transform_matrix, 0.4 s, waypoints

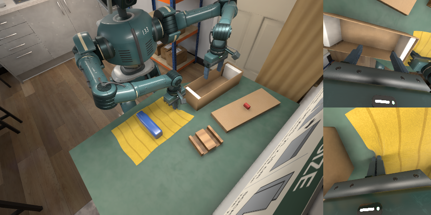R 355 73 15, 0 1 -100, 18 -98 -1, 2. L 368 290 160, 0 0 -100, 10 -99 0, 80. Base. Camera 812 -191 700, -57 23 -79, 48 88 -9
right matrix: 0.983 0.182 0.005 0.355 0.182 -0.983 0.010 0.073 0.006 -0.009 -1.000 0.015; gripper: 0.002
left matrix: 0.995 0.105 -0.004 0.368 0.105 -0.995 -0.004 0.290 -0.004 0.003 -1.000 0.160; gripper: 0.080
base: 0.000 0.000 0.000

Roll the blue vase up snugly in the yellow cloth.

right matrix: 0.984 0.173 -0.053 0.362 0.181 -0.937 0.300 0.033 0.002 -0.305 -0.952 0.046; gripper: 0.003
left matrix: 0.995 0.105 -0.003 0.368 0.105 -0.995 -0.004 0.290 -0.004 0.003 -1.000 0.161
